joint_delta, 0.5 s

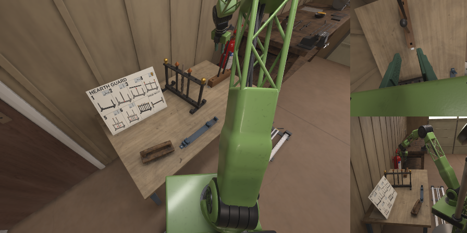R joints 8 35 90 -17 44 55, 931 -173 1040, 18 -23 -96, -79 -61 0, 39. Torso joints 573. Base. Camera 15 190 1488, 62 -4 -78, -6 -100 0

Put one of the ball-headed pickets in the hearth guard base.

R531547434513510465500 B500500500
